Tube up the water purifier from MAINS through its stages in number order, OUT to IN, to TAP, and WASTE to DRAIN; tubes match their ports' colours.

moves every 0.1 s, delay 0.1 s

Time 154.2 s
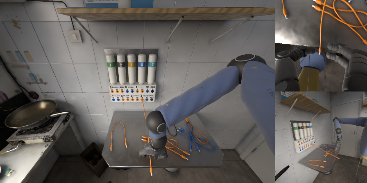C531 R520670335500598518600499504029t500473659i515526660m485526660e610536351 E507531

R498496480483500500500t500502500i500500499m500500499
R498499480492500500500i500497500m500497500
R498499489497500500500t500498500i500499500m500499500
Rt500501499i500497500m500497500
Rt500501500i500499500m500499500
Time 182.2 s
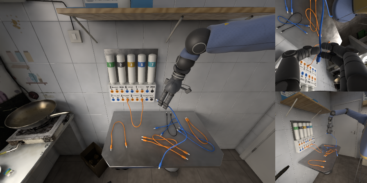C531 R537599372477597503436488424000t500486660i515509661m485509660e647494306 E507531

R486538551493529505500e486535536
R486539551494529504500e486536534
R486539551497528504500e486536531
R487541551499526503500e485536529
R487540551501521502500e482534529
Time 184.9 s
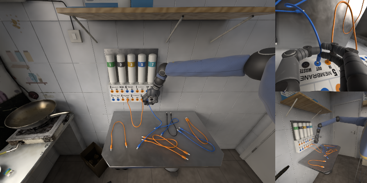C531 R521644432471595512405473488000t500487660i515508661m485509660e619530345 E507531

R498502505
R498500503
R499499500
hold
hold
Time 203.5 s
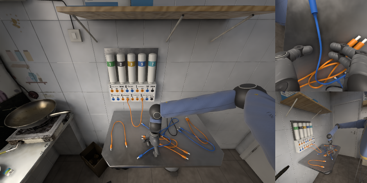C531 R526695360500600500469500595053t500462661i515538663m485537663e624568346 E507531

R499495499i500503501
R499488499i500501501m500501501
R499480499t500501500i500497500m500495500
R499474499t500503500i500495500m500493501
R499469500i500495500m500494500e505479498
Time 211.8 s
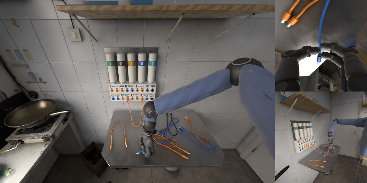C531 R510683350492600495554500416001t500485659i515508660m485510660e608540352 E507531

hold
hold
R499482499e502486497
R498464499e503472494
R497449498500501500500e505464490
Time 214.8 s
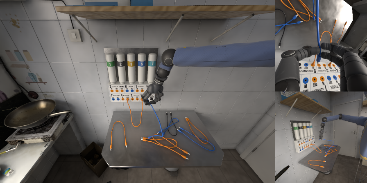C531 R519621403472596506407474476000t500486659i515508661m485509660e631519334 E507531

R504536546501510501500e488528516
R498533542502505500500e482522517
R494525533e481518516
R493517523i500496498m500498499e484515513
R494510514t500505497e488510509
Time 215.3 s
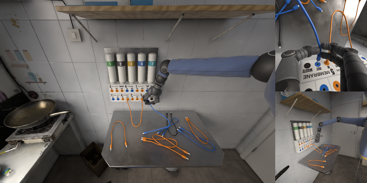C531 R522640427471595510404472491000t500486659i515507660m485509659e622533343 E507531

R495506509t500504498e492508506
R497503505m500499500e496504503
Rt500502499i500497499
hold
hold
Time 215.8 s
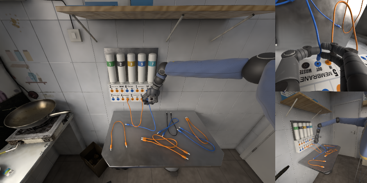C531 R521643431471595511404472491000t500486659i515508661m485509659e620534345 E507531

Rt500503498
hold
hold
hold
hold
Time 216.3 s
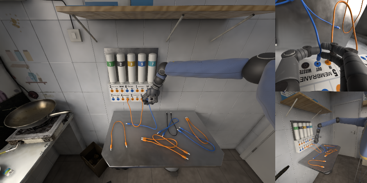C531 R521643431471595512404472491000t500486659i515508661m485509660e620534345 E507531

hold
hold
hold
hold
hold
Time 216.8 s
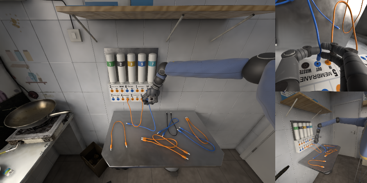C531 R520643431471595512404472491000t500486659i515508661m485509660e620534345 E507531

hold
hold
hold
hold
R500487486
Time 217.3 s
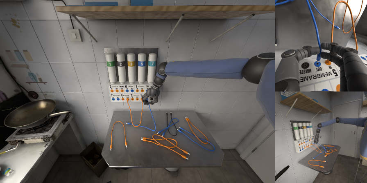C531 R520643431471595512404472491000t500486659i515508661m485509660e620534345 E507531

R501475472
R503464460
R503459453e525479479
R503456451t500504498i500496498e524476477
R503456450e524477476
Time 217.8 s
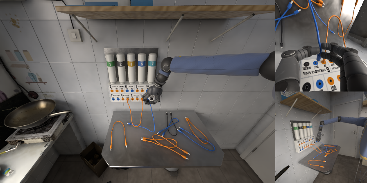C531 R522630416471595513404472491000t500486659i515508661m485509659e629527338 E507531

R503456450500500500500m500498499e524478474
R503456450501500500500t500505497i500495497e524478473
R503456449504500500500e525480470
R503455448506500500500e526479467
R503456448508499500500e525479465
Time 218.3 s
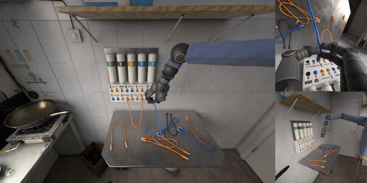C531 R524607390471594517404473490000t500486659i515507661m485509659e643514323 E507531

R503455448509499500500e523478464
R503456448510500500500t500504498i500496498e522479463
R504457449509500500500e520480463
R509459450507500500500e522482459
R517464452505500500500e526489454
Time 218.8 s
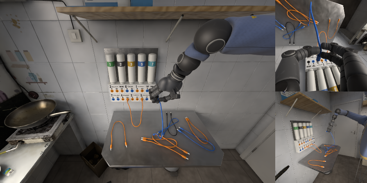C531 R526584364471589534404475485000t500486659i515508661m485509659e654502304 E507531

R529486461e534508455
R537512475497499499500e537526464
R529539489491499500500e525535486
R513555500486500500500e511534510
R499561511484500499500e498530528
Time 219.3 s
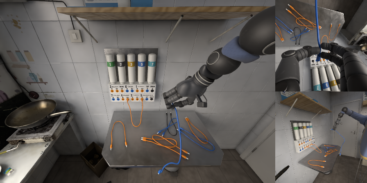C531 R541583348470589534405474484000t500486659i515508661m485509659e668506287 E507531

R493557521485500499500t500505497i500495497e490528535
R489546535489500500500e485524537
R487534547494500500500e481519538
R486526555497501500500t500504498i500496498e477514537
R485522558499501500500
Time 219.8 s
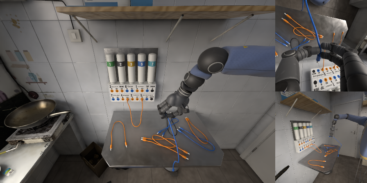C531 R538611362471595512405472490000t500486659i515507661m485509659e661519306 E507531

R484520560
R484520559e473511532
R484520560t500505497
R484519560i500495497
R484520559e468515531
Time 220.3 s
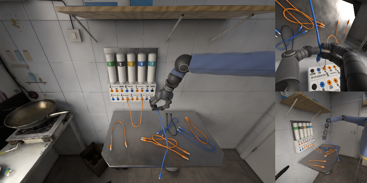C531 R530624393471595510405471491000t500486659i515508661m485509659e645524325 E507531

R484522558e466514530
R484522555e466515528
R486522548e468517525
R489518536e475515519
R491514525
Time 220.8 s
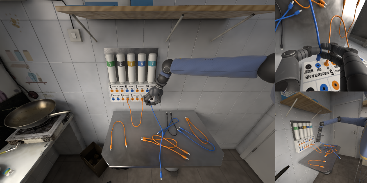C531 R523637422471595510405472491000t500486659i515507661m485509659e627532340 E507531

R494507516
R496504510t500504498i500496498
R497501505
Rt500503498i500497498m500499500
hold
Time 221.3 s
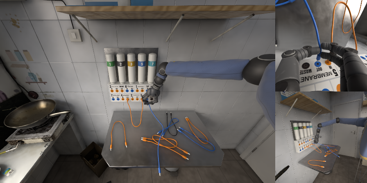C531 R521643431471595511405472491000t500486659i515508661m485509659e621536345 E507531

hold
hold
hold
hold
R499499499
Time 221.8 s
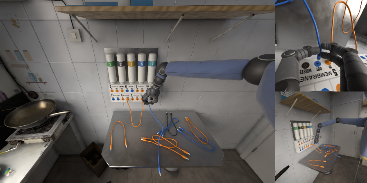C531 R521643431471595512405472491000t500486659i515508661m485509660e621536345 E507531

hold
R499499500501500500500
R499499501503500500500
R500500502507500499500
R500501503510501499500
R499501503510501500500
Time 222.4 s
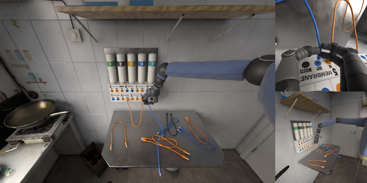C531 R521644432471594516404473490000t500486659i515508661m485509660e623536344 E507531

R499500502508501500500
R499499501505501500500
hold
hold
hold
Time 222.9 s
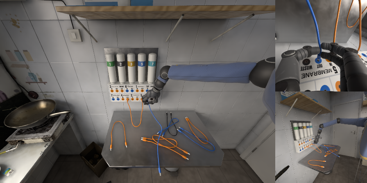C531 R521644434472592528404474488000t500486659i515508661m485509660e626538342 E507531

hold
hold
R499499502
R498501504
R497501505
